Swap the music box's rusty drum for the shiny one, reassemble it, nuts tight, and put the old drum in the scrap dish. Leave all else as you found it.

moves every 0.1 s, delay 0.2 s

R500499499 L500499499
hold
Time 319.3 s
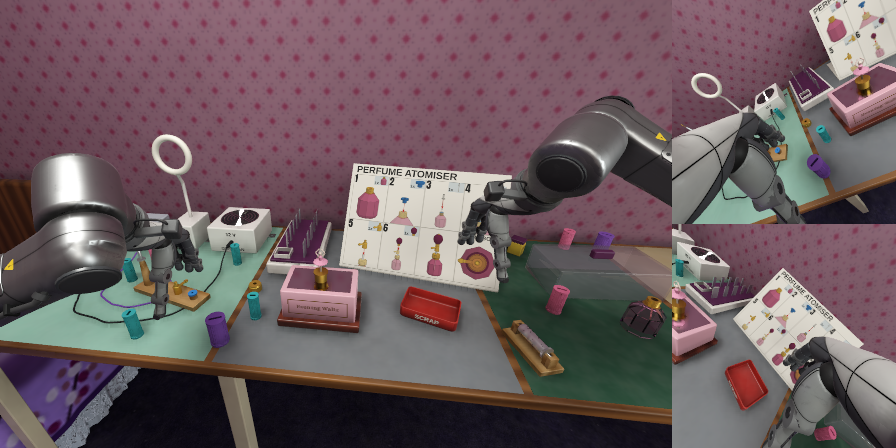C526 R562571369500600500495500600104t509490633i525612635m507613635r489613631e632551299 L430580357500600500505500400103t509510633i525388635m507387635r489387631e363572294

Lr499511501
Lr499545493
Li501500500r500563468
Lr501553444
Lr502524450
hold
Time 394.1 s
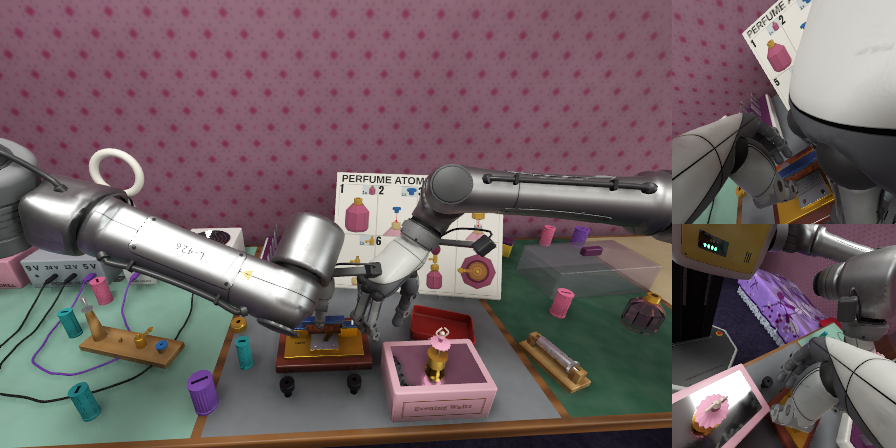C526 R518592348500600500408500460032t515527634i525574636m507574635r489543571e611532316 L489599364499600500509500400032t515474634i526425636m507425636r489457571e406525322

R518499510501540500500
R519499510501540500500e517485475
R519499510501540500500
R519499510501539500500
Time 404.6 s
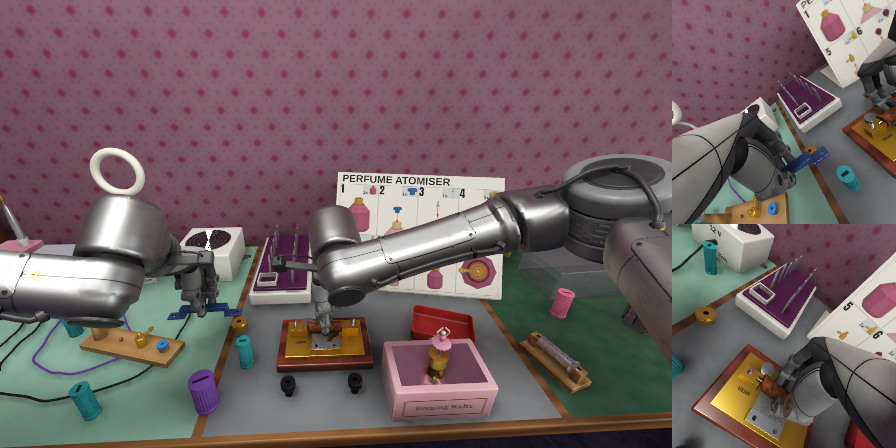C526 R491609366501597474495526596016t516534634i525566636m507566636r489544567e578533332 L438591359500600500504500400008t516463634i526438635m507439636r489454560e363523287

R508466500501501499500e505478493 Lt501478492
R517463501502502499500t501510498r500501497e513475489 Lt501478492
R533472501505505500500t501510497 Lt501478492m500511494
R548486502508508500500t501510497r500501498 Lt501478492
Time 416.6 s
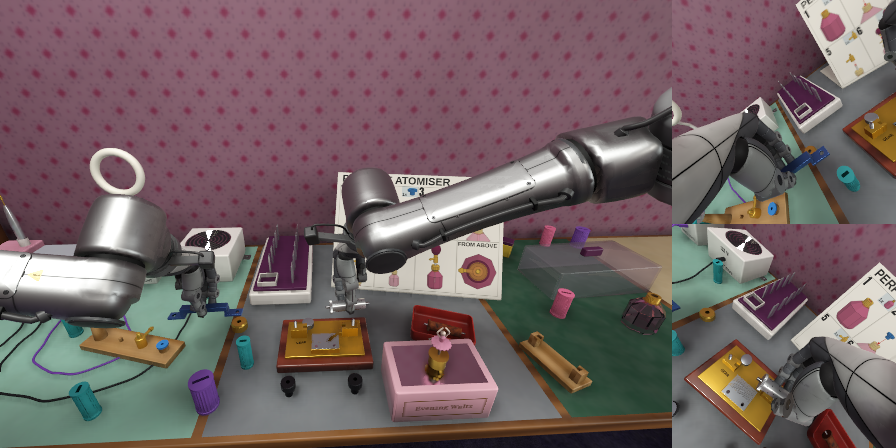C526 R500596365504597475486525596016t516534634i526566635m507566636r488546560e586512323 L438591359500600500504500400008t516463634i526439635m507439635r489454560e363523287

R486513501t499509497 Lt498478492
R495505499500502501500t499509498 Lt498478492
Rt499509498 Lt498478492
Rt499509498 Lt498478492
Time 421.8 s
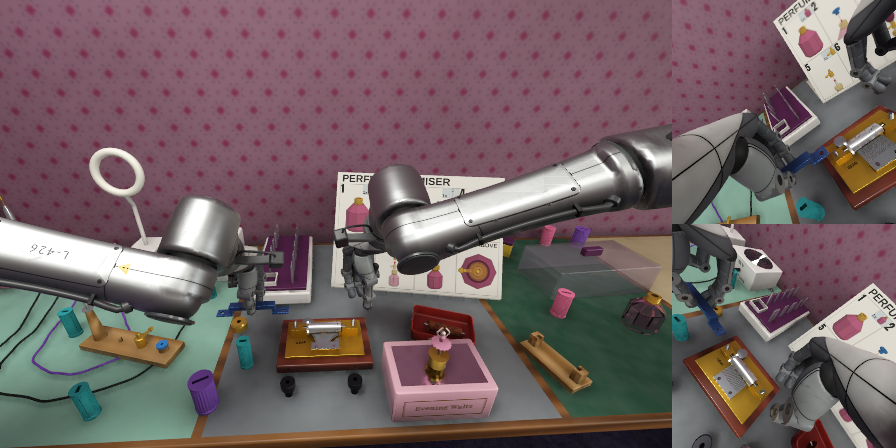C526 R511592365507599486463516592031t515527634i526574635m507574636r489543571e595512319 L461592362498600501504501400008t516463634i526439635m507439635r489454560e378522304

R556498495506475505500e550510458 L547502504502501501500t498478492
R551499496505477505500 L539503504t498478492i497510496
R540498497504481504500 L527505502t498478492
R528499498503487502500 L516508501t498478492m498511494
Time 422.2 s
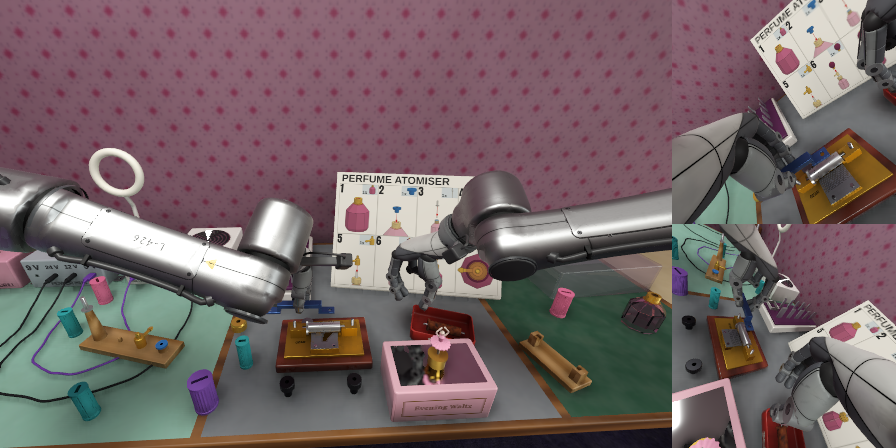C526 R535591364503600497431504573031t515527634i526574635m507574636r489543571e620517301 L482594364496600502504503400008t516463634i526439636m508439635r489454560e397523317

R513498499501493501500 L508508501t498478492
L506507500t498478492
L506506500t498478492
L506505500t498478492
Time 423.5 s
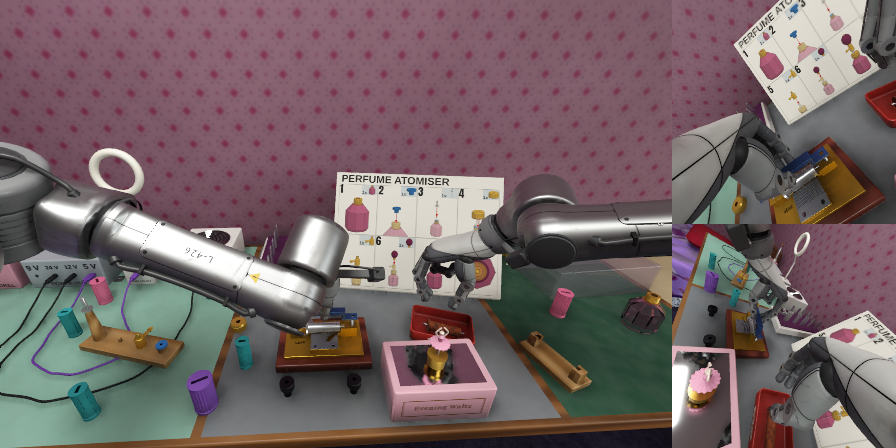C526 R545591364500600500420500560031t515527634i526574635m507574636r489543571e629518291 L491600366496600503503503400008t516463634i525438636m506439635r489454560e407527324

Lt497478492
Lt497478492
Lt497478492
L498500499500500499500t497478492
L498502500500501498500t497478492
L498502500500501497500t497478492
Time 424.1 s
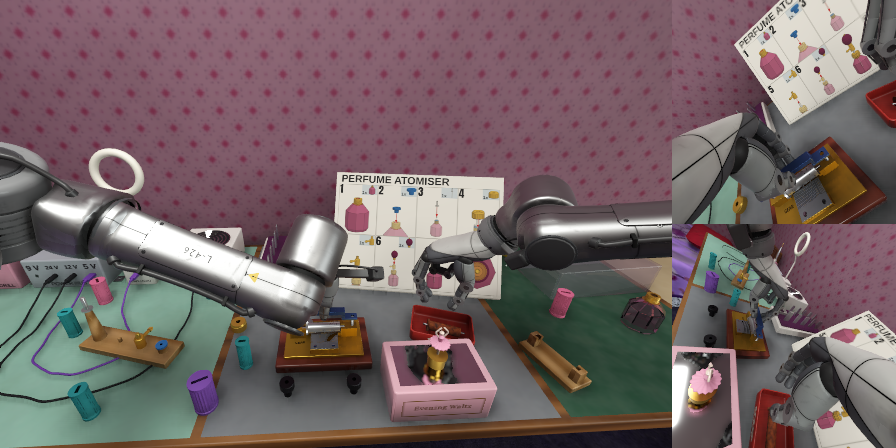C526 R544591363500600500420500560031t515527634i526574635m507574636r489543571e629519291 L491599366497600503503503400008t516463634i525438636m508439635r489454560e407527323

L498501500t497478492
Lt497478492
L499500499t497478492
Lt497478492
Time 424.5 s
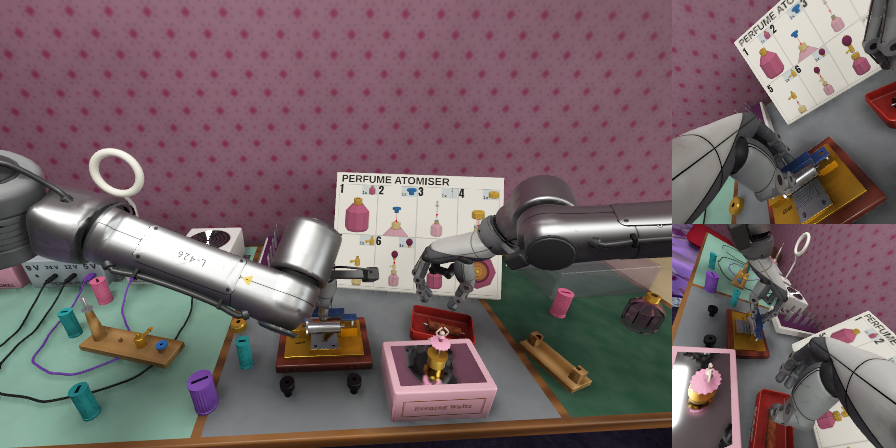C526 R545591363500600500420500560031t515527634i526574635m507574636r489543571e629519291 L491600366499600503503503400008t516463634i525438636m508439635r489454560e405529323

L499501499t497478492
L499502499t497478492e503501501
L499504499t497478492e503500501
L499505499t497478492m498511495e501502501
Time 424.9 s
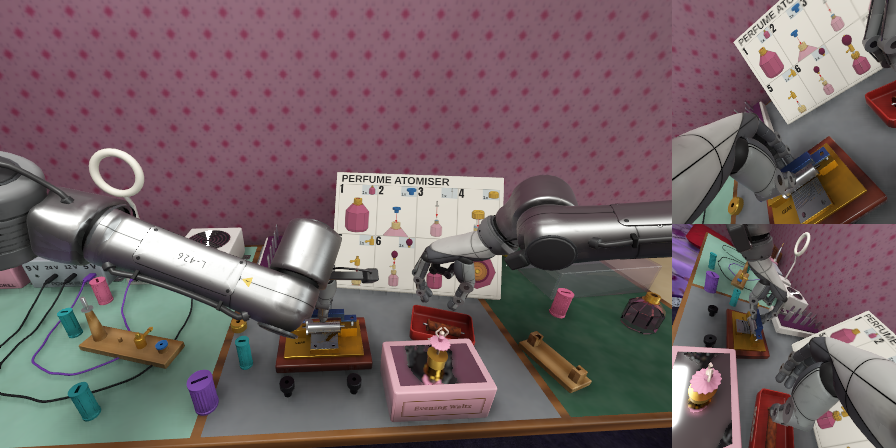C526 R545591363500600500420500560031t515527634i526574635m507574636r489543571e629519291 L490601366499600503503503400008t516463634i525438636m508439635r489454560e405529323

L498505499t497478492e501504501
L498506499t496479492e501507502
L499499499t496479492e501502501
L498497499t496479492e500499500
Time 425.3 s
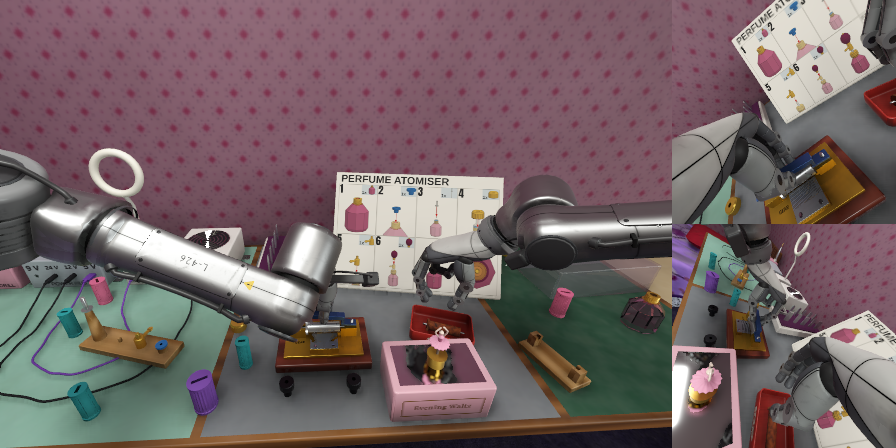C526 R544591364500600500420500560031t515527634i526574635m507574636r489543571e628518291 L491602366499600503502503400008t516463634i525438636m507439635r489454560e405529324

Lt496479492
Lt496479492
Lt496479492
Lt496479492
Lt496479492
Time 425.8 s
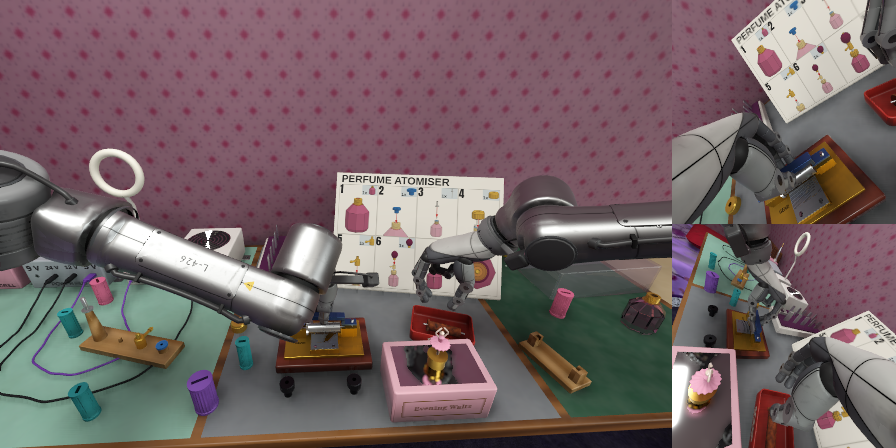C526 R544592364500600500420500560031t515527634i526574635m507574636r489543571e629519291 L491603366499600503503503400008t516463634i525438636m506439636r489454560e406529324

L498496499t496479492
L498494499t496479492
L498493499t496479492
L498493499t495479492
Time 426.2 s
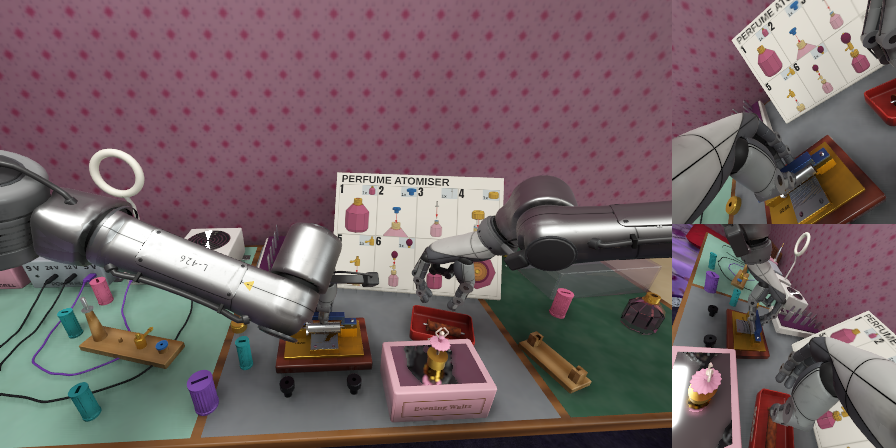C526 R544592363500600500420500560031t515527634i526574635m507574636r489543571e629519291 L491602366499600503503503400008t516463634i525438636m506439636r489454560e406529323

L499494499t495479492
Lt495479492
Lt495479492
Lt495479492
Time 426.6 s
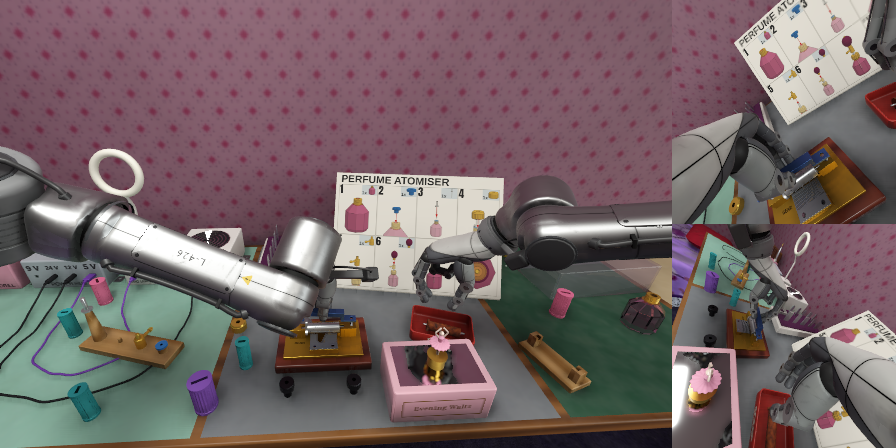C526 R544592363500600500420500560031t515527634i526574635m507574636r489543571e628519291 L490600366499600503503503400008t516463634i525438636m506439636r489454560e405528323

Lt495479492
L498499498500500498500t495479492
L497499497501500495500t495479492
Lt495479492
Lt495479492
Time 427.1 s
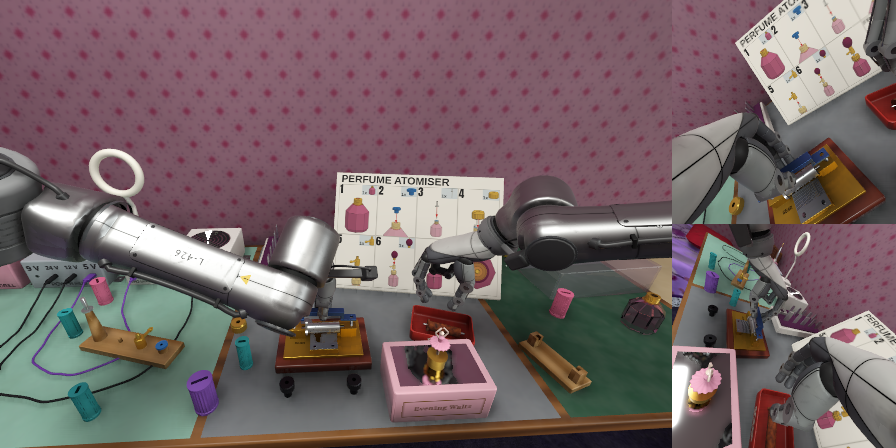C526 R544592363500600500420500560031t515527634i526574635m507574636r489543571e628519291 L490600366501600503503503400008t516463634i525438636m506439636r489454560e405528323

L500499499500500499500t494479492
Lt494479492
Lt494479492
L499499499t494479492
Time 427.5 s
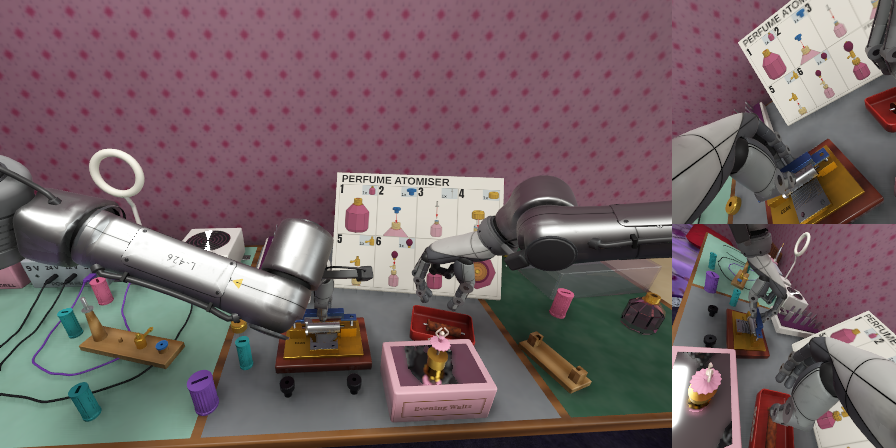C526 R545592363500600500420500560031t515527634i526574635m507574636r489543571e629519291 L490600366504600503503503400008t516463634i525438636m506439636r489454560e402529322

L499500499501500499500t494479492
L499502499t494479492
L499503499t494479492
L499504499t494479492
L499504499t494479492i499510496
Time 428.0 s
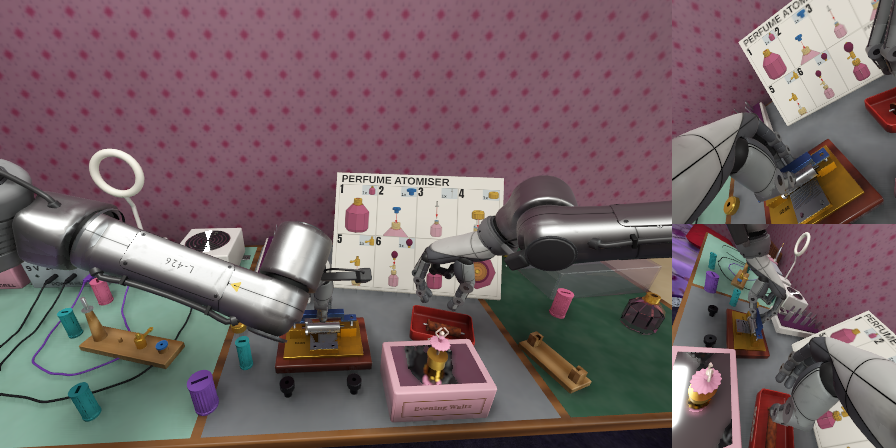C526 R545592363500600500420500560031t515527634i526574635m507574636r489543571e629519291 L490601366505600504503504400008t516463634i525438636m506439636r489454560e402530322

L499504499t494479492
L499505499t493479492
L499505499t493479492
L499505499t493479492
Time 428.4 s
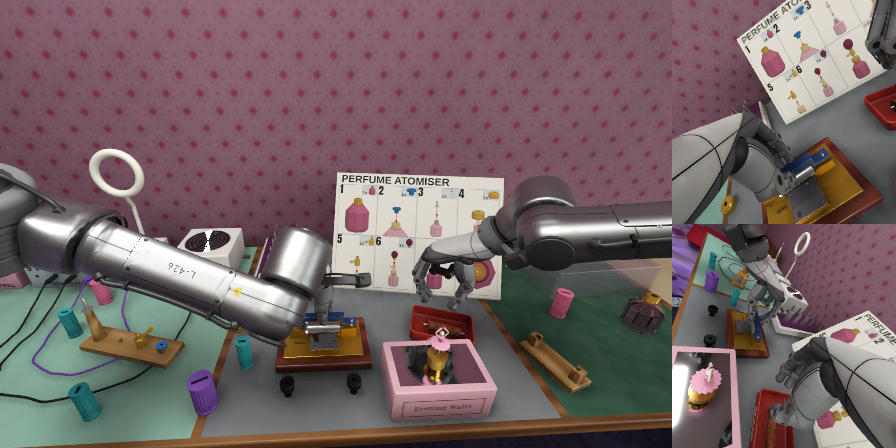C526 R545592363500600500420500560031t515527634i526574635m507574636r489543571e629519291 L490603366505600504503504400008t516463634i526439635m506439636r489454560e402532323

L499503499t493479492
Lt493479492
Lt493479492
Lt493479492
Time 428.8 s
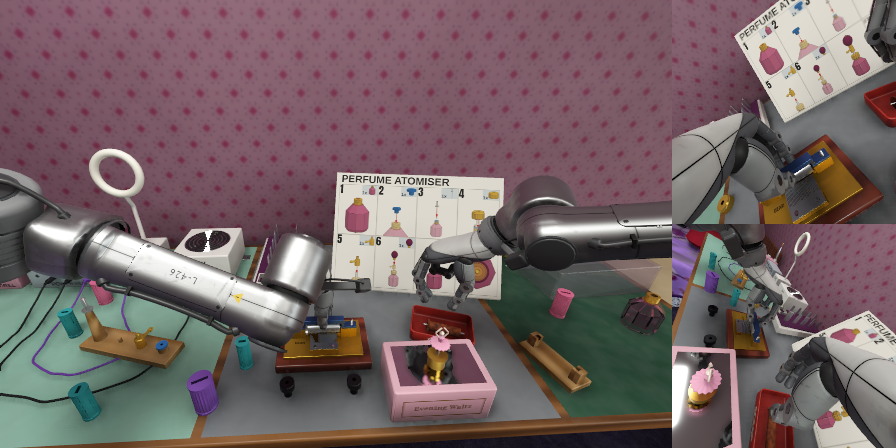C526 R545592364500600500420500560032t515527634i526575635m507575636r489543571e629519291 L490605366505600504503504400009t516464634i526438635m507439636r489454560e402534323

Lt493479492
Lt493479492
Rt500499500i500502500m500501500 Lt495486496i498506498m500507497
Lt499497499i500501499m500502499
Lt500501500i500499500m500499500
hold
Li500499500m500499500
Lt500501500i500499500m500499500
Lt499503500i500496500m500496500
Lt499508500i500492500m500491500r500501504
Lt498510500i500489500m500489500r500501506
Lt499506500i499492500r500501506
Lt500502500r500501506
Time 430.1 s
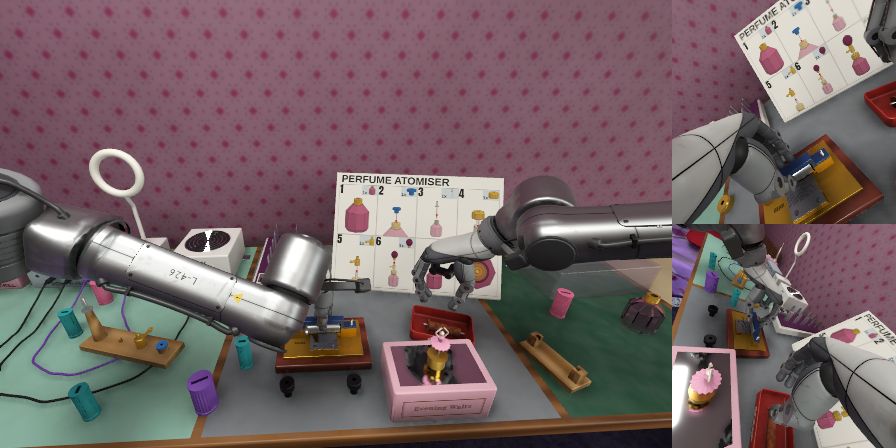C526 R545592364500600500420500560033t515526634i526575635m507575636r489543571e629519291 L490605366505600504503504400019t515469634i526433635m507433636r489454561e402534323

Lt500499500r500501505
R497500498500497500500 L500496499
R491500494500489500500 L499486498
R484501490500479500500 L496478494500499501500e499483495
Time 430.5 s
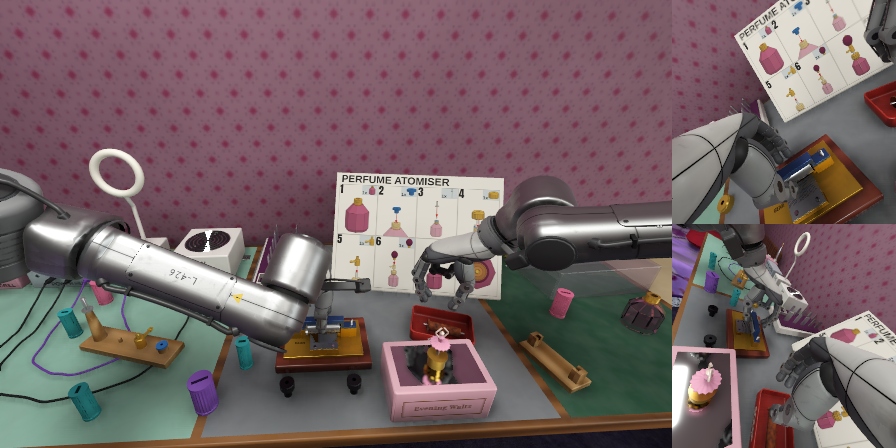C526 R545592363500600500420500560033t515526634i526575635m507575636r489543571e629519291 L490605366505600504503504400033t514475634i525425635m507425636r489456569e402534323

R477502485500470500500 L489480480499496501500e497482493
R472502482500463500500 L483488466498492502500e494486493
R469502481500459500500 L478495458497490502500e494489493
R468503481500458500500 L477500457497489503500e494490494
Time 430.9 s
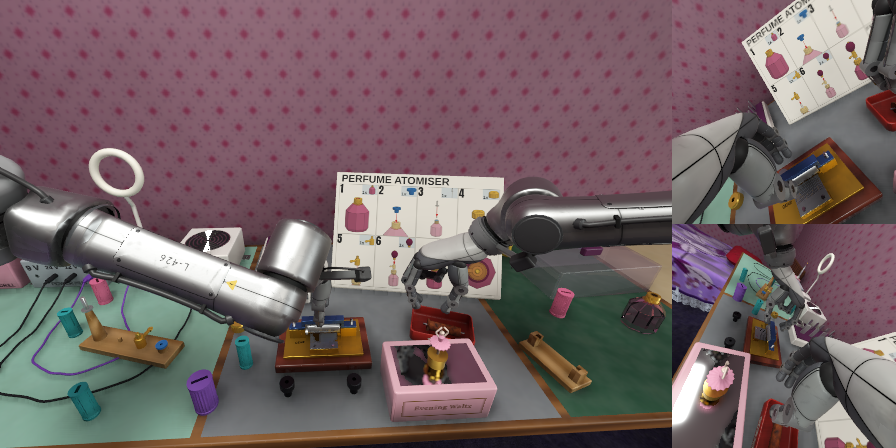C526 R539592360500600500407499537033t515526634i526575635m507575636r489543571e626519295 L488598362504600504505504400033t515474634i525425635m507425636r489456571e401528321

R468503481500457500500 L480505461497491503500e496494496
R468503480500457500500 L484510468498493502500
R468503481499457499500 L489516478
R469504482499459499500e458515536 L493520487
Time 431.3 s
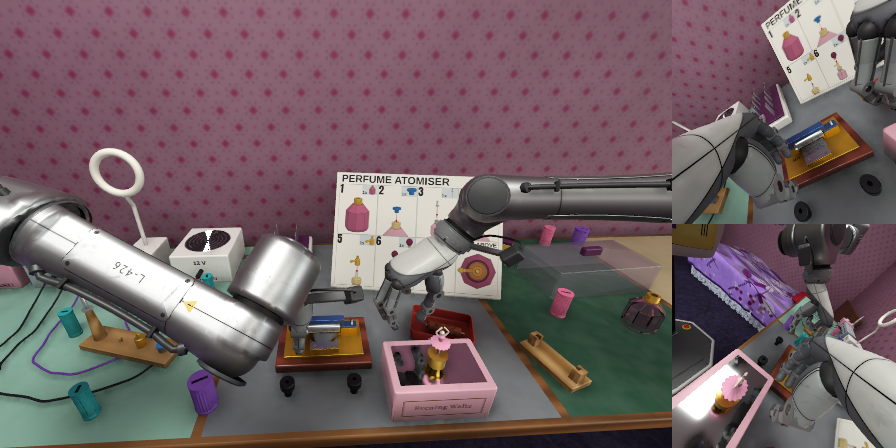C526 R526594353499600501403500477033t515526634i526576635m507575636r489543571e617525308 L480598346501600501519501402033t515474634i525425635m507425636r489456571e398524319

R473504483500463500500e458511531 L496520492
R476502485500467500500e462509525 L499517493e492551508
R479502486500469499500e462510522 L498511494e486573506
R480505488500469499500e461510520 L496506497e489553502
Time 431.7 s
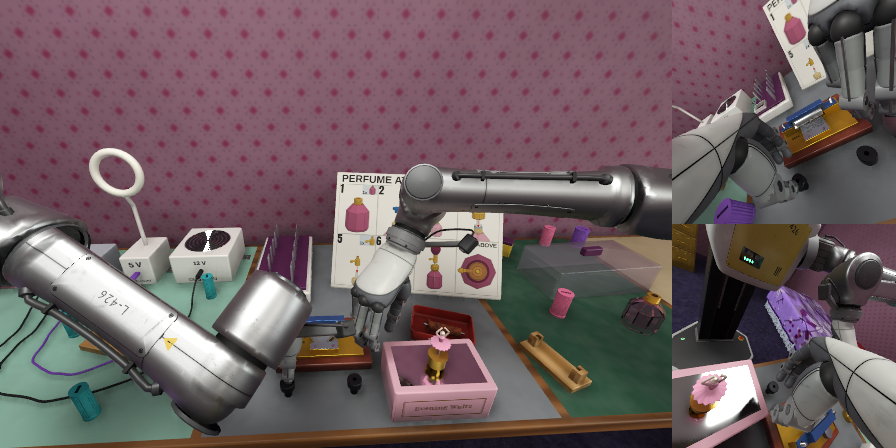C526 R514596345499600500432500427033t515526634i526576635m507575636r489543571e602531322 L477606339500600500522500403033t515474634i525425635m507425636r489456571e398528320

R483510489500474500500e467510516
R489519492500486500500
R495526495
R499527497
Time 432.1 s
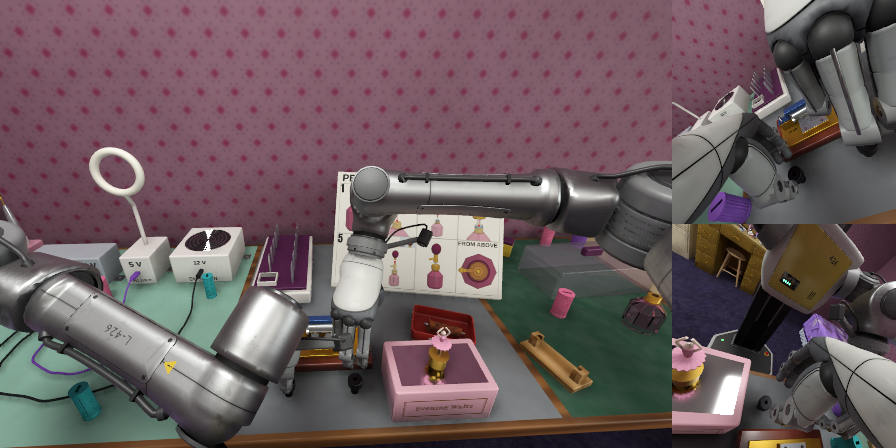C526 R506598340499600500469500405033t515526634i526576635m507575636r489543571e588534329 L476609338500600500522500403033t515474634i525425635m507425636r489456571e394548321

R500520499
R500510499
hold
hold
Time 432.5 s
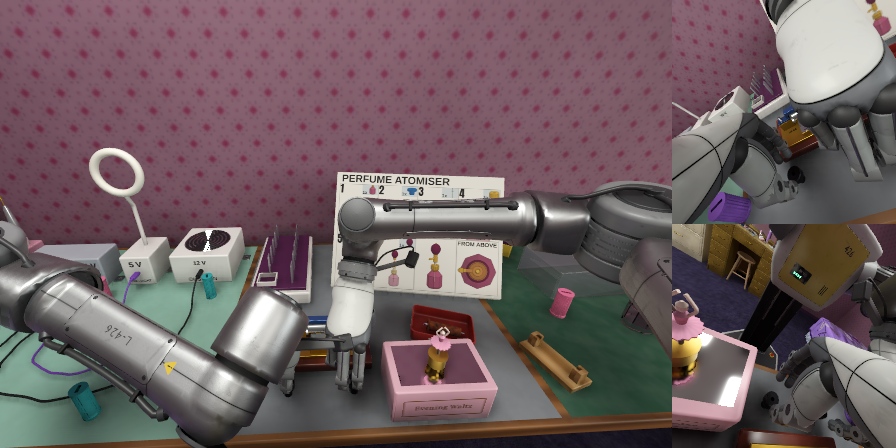C526 R505608339500600500472500404033t515526634i526576635m507575636r489543571e585541331 L476609338500600500522500403033t515474634i525425635m507425636r489456571e394548321

hold
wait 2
L501500499
hold
hold
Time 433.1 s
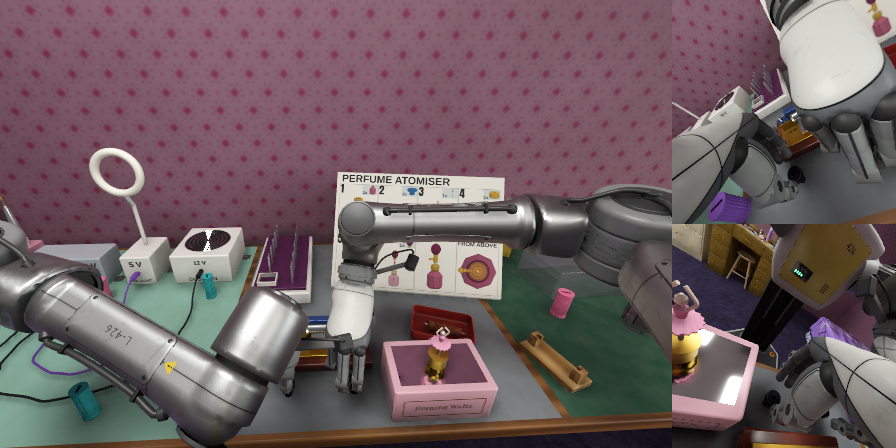C526 R505609339500600500472500404033t515526634i526576635m507575636r489543571e586541332 L476609338500600500522500403033t515474634i525425635m507425636r489456571e394548321

hold
R501502500 L500503498
R501506500 L500506498
R500508500 L500508499
R500508499 L500508499
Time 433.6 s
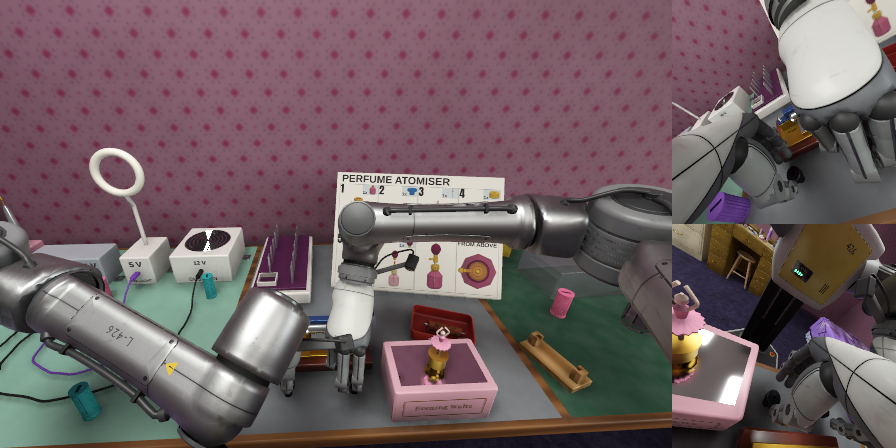C526 R505609339500600500472500404033t515526634i526576635m507575636r489543571e586541332 L476609338500600500522500403033t515474634i525425635m507425636r489456571e394548321

R500508499 L500508499
R500508499e498504501 L500507499
Re497500501 L500505499
hold
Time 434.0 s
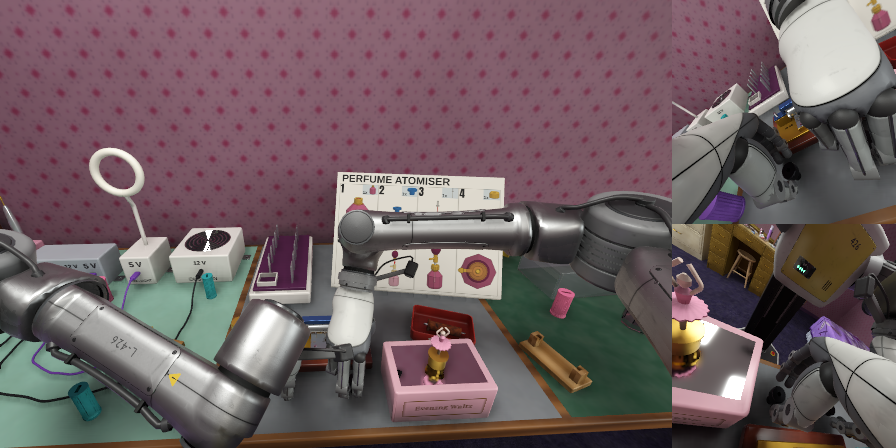C526 R505613340500600500472500404033t515526634i526576635m507575636r489543571e586544332 L476613338500600500522500403033t515474634i525425635m507425636r489456571e394551322

R501499499
hold
hold
hold
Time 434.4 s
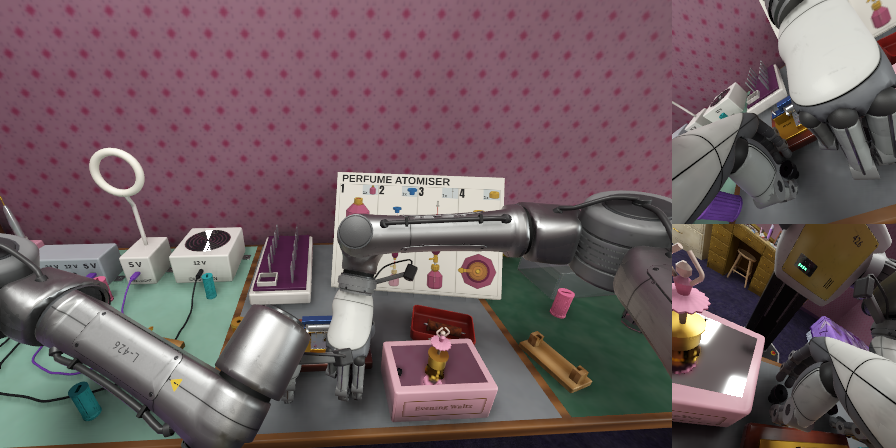C526 R505614340500600500472500404033t515526634i526576635m507575636r489543571e585543332 L476615338500600500522500403033t515474634i525425635m507425636r489456571e394552322

Rt501504500i500496500m500495499 Lt500497500i500504500m500505499
Rt501507500i500493500m500494499 Lt501494500i500507500m500506499
Rt501505500i500490500m500494500 Lt501491500i500505500m500506499
Rt501504500i500495500m500495500 Lt501496500i500505500m500505500
Rt501504500i499496500m500495500 Lt500497500i500505500m500504500
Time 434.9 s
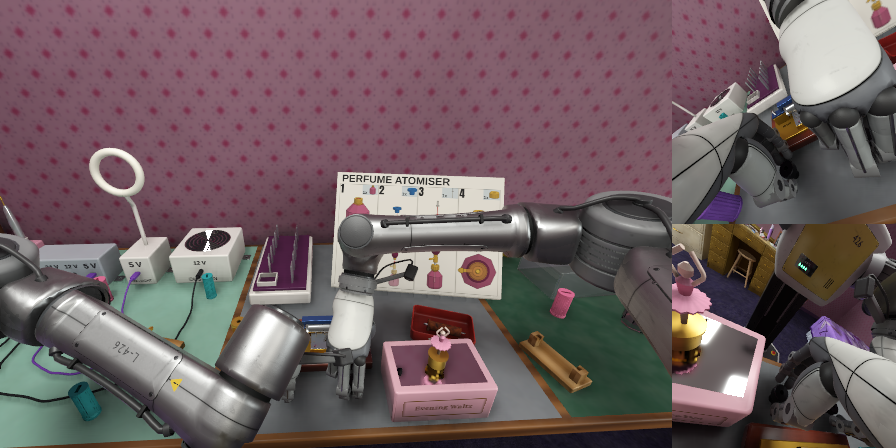C526 R505614340500600500472500404026t515529634i526572635m507572635r489543571e585543332 L476615338500600500522500403026t515471634i525428636m507429635r489456571e394552322

Rt500503499i499498499m500499499 Lt500498499i500502499m500501499
Rt501508497i499496498m500498498r500500498 Lt501492498i499503499m500502499r500500498
Rt501513496i499493498m499495498r500500497 Lt501486496i499504498m500504498r500500497
R500495500t501514496m499494498r500500497 L500495500t501491498i499503499m500503499r500500497
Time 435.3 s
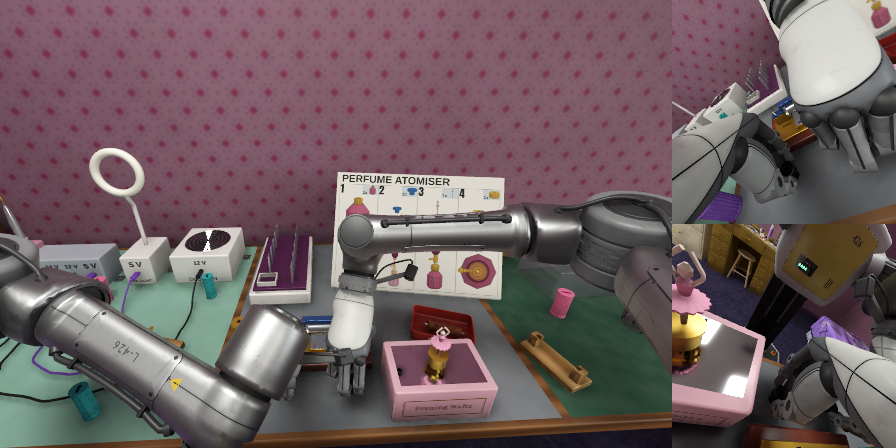C526 R505614340500600500472500404020t515532635i526567636m507568636r489543571e585543332 L476614338500600500522500403019t515468634i526433636m507432635r489456571e394552322

R500487501t501512497i499493498r500500497 L500489500t500491498i499505499m500505499r500500497
R500476503t501513497i499492498r500500497 L500480502t500492498r500500497
R500465505t500513497r500500497 L500472504t500492498m500505498r500500497
R500461514t500513497r500501497e493483500 L501465509500499500500t500491498r500499497
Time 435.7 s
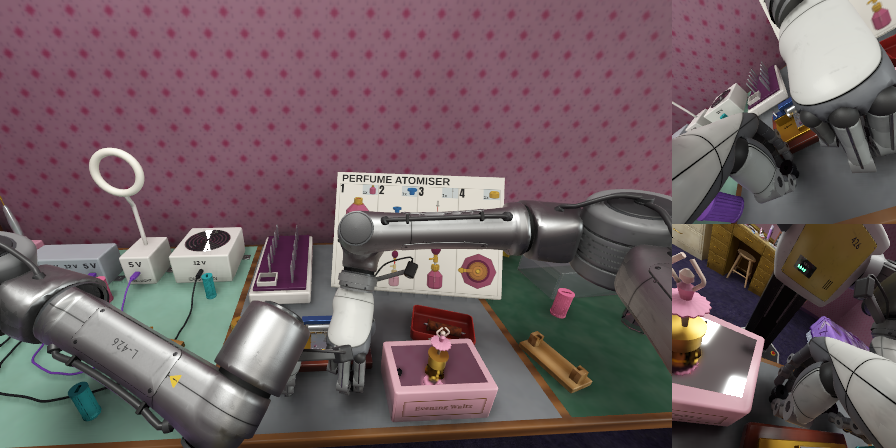C526 R505612340500600500472500404018t516534634i526567636m506568635r489543568e585542332 L476613338500600500522500403018t516466634i525432635m507432635r489456567e394551321

R500466527t500513496r500501497e486485502 L501463514500497500500t501489497i499506498m500505498r500499497
R499477537t500513496r500501497 L500470524500491500500t501487496i499507498m500506498r500499497
R499490542t500512496r500501497 L500484536500481500500t501487496r500499497e518478505
R500498539t500512496i498492497 L501494540500476501500t501487496e525472507
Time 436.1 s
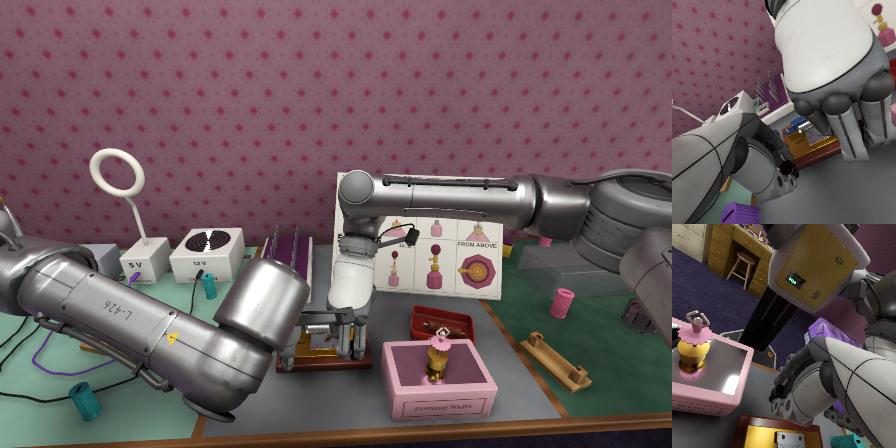C526 R505598347499600500472500404017t516534634i526567636m506567635r489544564e583536332 L476600342500600500524500403018t516466634i525432636m507432635r489455563e394542321

R501501529t500512496r500501499 L501498535500478501500t501487496r499499499e526474506
R501502518t500512496r500502499 L500499526501485500500t501487496e518485504
R500501511t500513496 L500499517t501488496m499506497e510495503
R499501506t500513497 L499501512t500488496
